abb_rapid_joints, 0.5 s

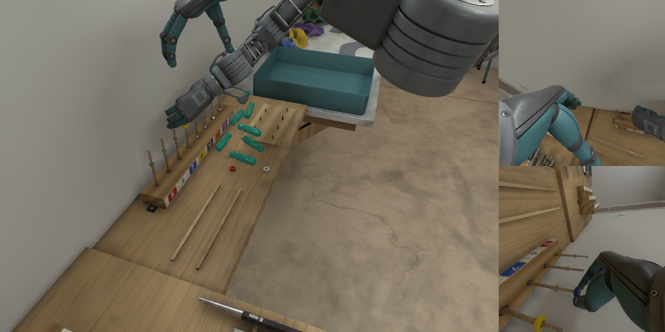R joints 22 37 -49 113 -9 -62 -2, 565 -179 172, 57 -52 -64, 68 73 1, 7, tips 15 30 125, 16 60 126, 7 44 68, -10 41 61. L joints 91 23 -78 108 58 -96 79, 514 -7 422, 0 0 -100, -100 0 0, 96, tips 15 12 123, 21 -106 124, 4 -106 125, -13 -107 122. Torso joints 617. Base. Camera 669 602 667, -30 -70 -65, -92 39 0
T_ROB_R: MoveAbsJ [22.0,37.4,-48.9,113.0,-8.8,-61.6,-1.8], vmax, fine, tool0;
T_ROB_R: g_MoveTo 6.9;
T_ROB_R: Set_thumb [14.9,30.0,124.8];
T_ROB_R: Set_index [15.7,59.7,126.1];
T_ROB_R: Set_middle [6.8,44.2,68.5];
T_ROB_R: Set_ring [-9.6,41.0,60.7];
T_ROB_L: MoveAbsJ [91.1,23.1,-77.8,107.6,57.8,-96.4,79.0], vmax, fine, tool0;
T_ROB_L: g_MoveTo 96.0;
T_ROB_L: Set_thumb [15.1,12.0,123.1];
T_ROB_L: Set_index [21.1,-105.7,124.2];
T_ROB_L: Set_middle [4.0,-106.3,125.3];
T_ROB_L: Set_ring [-12.5,-106.9,121.6];
Set_torso [617.1];
Set_base [0.0,0.0,0.0];

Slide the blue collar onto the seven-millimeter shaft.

T_ROB_R: MoveAbsJ [20.5,36.4,-49.7,110.1,-12.2,-59.0,-0.3], vmax, fine, tool0;
T_ROB_R: g_MoveTo 0.0;
T_ROB_R: Set_thumb [15.0,36.6,122.6];
T_ROB_R: Set_index [16.6,53.4,124.4];
T_ROB_R: Set_middle [6.7,44.1,68.3];
T_ROB_R: Set_ring [-9.5,41.1,60.7];
Set_base [0.1,0.1,0.0];
